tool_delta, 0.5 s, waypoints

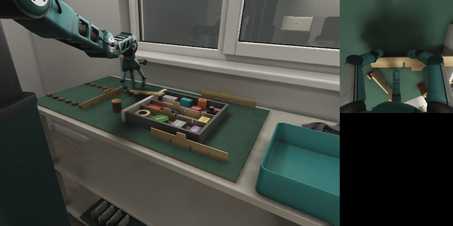R -179 366 1055, 14 98 -18, 21 -20 -96, 63, tips 0 -44 153, 33 19 152, -33 19 152. Base. Camera 407, 0 43 90, 100 -1 0

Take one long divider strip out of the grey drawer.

R504510455500500500497t500505499i500500500m500500500 B500500500
